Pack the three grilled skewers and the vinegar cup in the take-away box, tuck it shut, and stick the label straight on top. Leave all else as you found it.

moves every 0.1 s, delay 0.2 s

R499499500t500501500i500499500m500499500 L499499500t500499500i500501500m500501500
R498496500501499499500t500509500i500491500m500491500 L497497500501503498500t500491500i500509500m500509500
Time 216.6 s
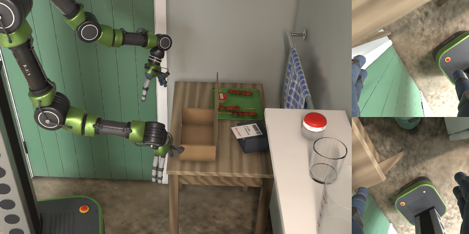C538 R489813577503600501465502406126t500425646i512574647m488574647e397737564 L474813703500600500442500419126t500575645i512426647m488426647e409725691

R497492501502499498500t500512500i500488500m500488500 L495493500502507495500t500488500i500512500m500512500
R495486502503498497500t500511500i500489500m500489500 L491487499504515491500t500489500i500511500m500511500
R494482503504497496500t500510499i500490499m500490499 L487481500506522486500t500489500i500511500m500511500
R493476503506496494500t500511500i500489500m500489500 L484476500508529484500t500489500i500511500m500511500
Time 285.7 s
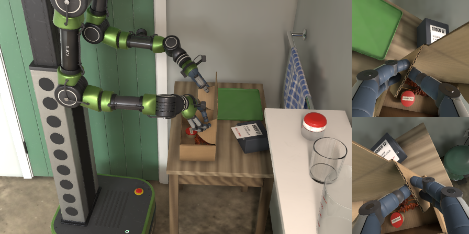C538 R530789614562578511472535410001t500496644i512508646m488520646e406742603 L532788670560578483518466408000t500502644i512491646m488479646e413740716

R483507502503500493500m500496499 L483508500497500494500
R480511501502499492500t500508497i500491497m500495499 L479511501497502492500
R478514500502498491500t500509496i500490496m500494499 L477514501497502491500
R477516500502498491500t500510495i500489496m500493498 L476517501497503491500t500490494i500509496
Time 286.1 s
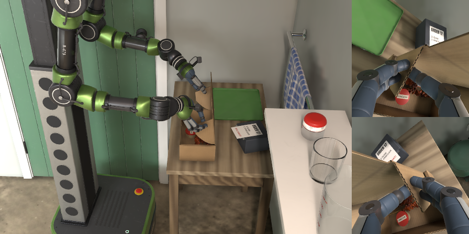C538 R525791615567573513470542414001t500496644i512508647m488520646e399741604 L528790670565574481520459411000t500503644i512491646m488479646e407738719

R478518500502497491500 L478519501497503491500
R480520501502497491500i500490496 L479521501497503491500
R481522501502497491500 L481523501497503491500
R483523501502498491500 L483523501498503491500
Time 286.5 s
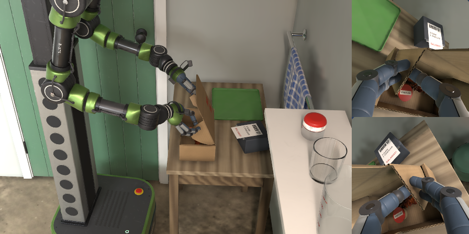C538 R518796615574566516477546414001t500496644i512507646m488520646e393739607 L521795670571566477513455412000t500503644i512491645m488480646e401736720

R486523500502498491500 L485523501498503491500
R488521500502498492500 L488522500498502492500
R491520500502497493500 L491520500498502493500
R493516501501498494500 L493517500498502494500i500508498m500506499
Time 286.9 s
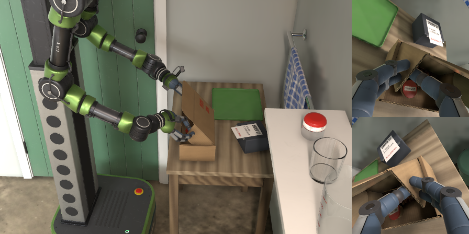C538 R513803615580557519484550415001t500495645i512507646m488520646e392739609 L516802670577558473506452413001t500503644i512491645m488480646e400735721

R496512500501498496500 L496513500
R498508500 L498509500499501497500
hold
hold
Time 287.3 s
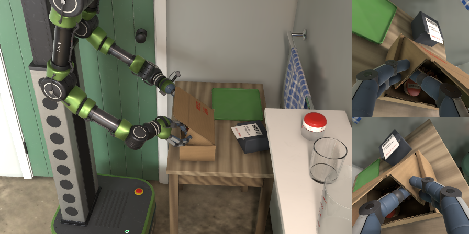C538 R511807615583552521489552415001t500495645i512507646m488519646e394740609 L514806670580553472502450413001t500503644i512491646m488480646e401736720

R500501501500500500500
hold
hold
hold
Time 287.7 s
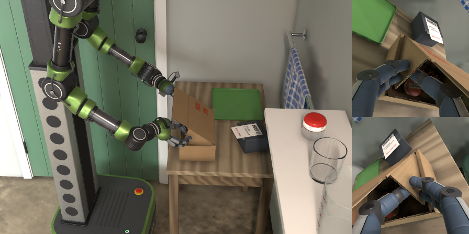C538 R511807615583552521489552415001t500495645i512507646m488519646e395740609 L514807671580553472502450413001t500503644i512491646m488480646e401736720

L500500500500500500500
hold
hold
R501500500
Rt500512494i500491497m500495499 L500500500500500500500
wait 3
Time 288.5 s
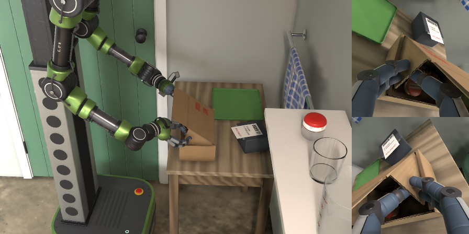C538 R511807615583552521489552415001t500495645i512507646m488519646e394740609 L513807671580553472502451413001t500503644i512492646m488480646e401736720

Rt500511494m500495498 Li500507498m500506498
Rt500505497i500496498m500498499 Lt500494497i500503499m500503499
Rt500499500i500501500m500501500 Lt500501500i500499500m500499500
Rt500498500i500502500m500502500 Lt500502500i500498500m500498500
Rt500497500i500503500m500503500 Lt500503500i500497500m500497500
Rt500497500i500504500m500504500 Lt500503500i500496500m500496500
Rt500487500i500512500m500509500 Lt500514500i500490500m500491500
Rt500479500i500518499m500519500 Lt500516501i500486500m500488500
